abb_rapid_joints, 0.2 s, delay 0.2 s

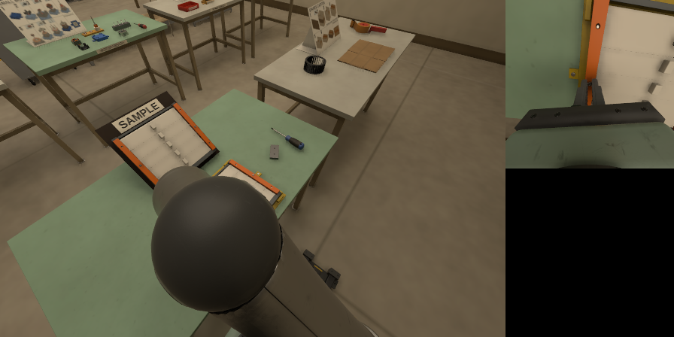R joints -99 36 -16 111 17 36 148, 72 481 51, 0 0 -100, 97 24 0, 8. Torso joints 530. Base. Camera -11 197 712, 45 38 -81, 64 -77 0
MoveAbsJ [-99.1,35.9,-16.3,110.8,16.8,35.6,148.1], vmax, fine, tool0;
g_MoveTo 7.8;
Set_torso [529.6];
Set_base [0.0,0.0,0.0];

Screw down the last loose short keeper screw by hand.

MoveAbsJ [-102.4,36.7,-20.3,110.6,20.2,36.7,160.4], vmax, fine, tool0;
g_MoveTo 0.0;
Set_base [0.1,0.0,0.0];
